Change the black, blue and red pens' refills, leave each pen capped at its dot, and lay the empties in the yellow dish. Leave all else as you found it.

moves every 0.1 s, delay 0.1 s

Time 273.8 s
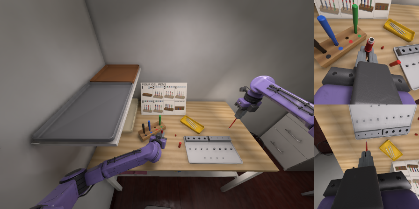C541 R616611356499600501400500492001e617559272 L507656355528550582595500468011e414632279

R432479497
R427491497e488488510
R425497497499500500500e485490512
R424499497e482491515
R424500496e479490517
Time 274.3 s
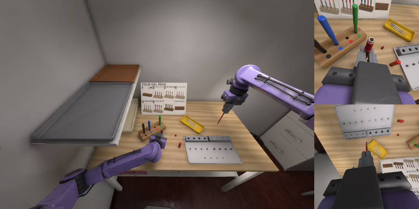C541 R588604355500600500400500492001e612553275 L508656355528550582595500468011e414632279

R423500496e476489519
R424500496e472489520
R424500497e468489521
R425500497e465490521
R424500497e462492522
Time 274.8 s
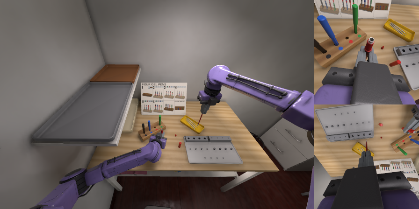C541 R557603354500600500400500492001e600548284 L508655355527550582595500468011e414632279

R424500496
R424500496
R425500496
R426500497
R432502497
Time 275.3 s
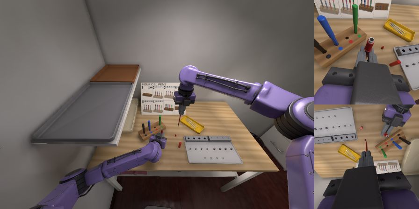C541 R526604353500600500400500492001e580545292 L508656355528550582595500468011e414632279

R444505498e459504511
R461510498e472507509
R479514499e487509506
R491513500
R498509500
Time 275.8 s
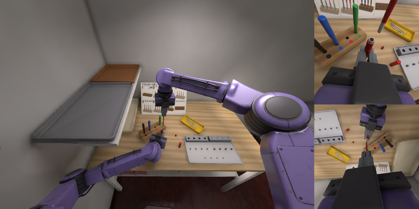C541 R507607352500600500400500492001e569548296 L508655355528550582595500468011e414632279

hold
hold
hold
hold
R501501502
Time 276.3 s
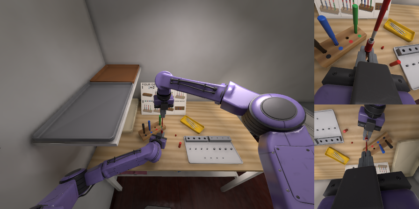C541 R507609352500600500400500492001e569548296 L508655355528550582595500468011e414632279

R501502503
hold
R500502501
R500503500
R500504500
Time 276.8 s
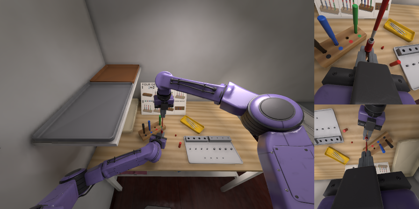C541 R507610352500600500400500492001e569549296 L508655355528550582595500468011e414632279

R500505500
R500505500
hold
R500503499
hold
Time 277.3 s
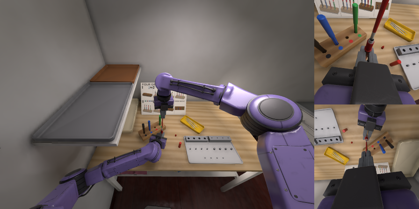C541 R507611353500600500400500492001e569549296 L508656355527550582595500468011e414632279

hold
hold
R500498500500501500500
R500494500
R500493500
R500494499
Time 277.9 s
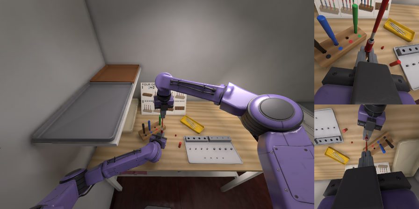C541 R507610352500600500400500492001e569548296 L508655355528549582595500468011e414632279

hold
hold
R500499500
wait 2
R500501500
R500503499
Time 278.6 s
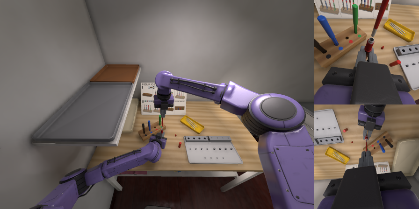C541 R507609352500600500400500492001e569548296 L508655355528550582595500468011e414632279

R500505499
R500506499
R500506500
R500505500
R500504500
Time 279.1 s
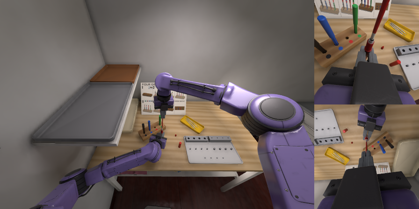C541 R507611352500600500400500492001e569549296 L508656355528550582595500468011e414632279

hold
hold
hold
R500507500
R500516500500499499500
R500528500
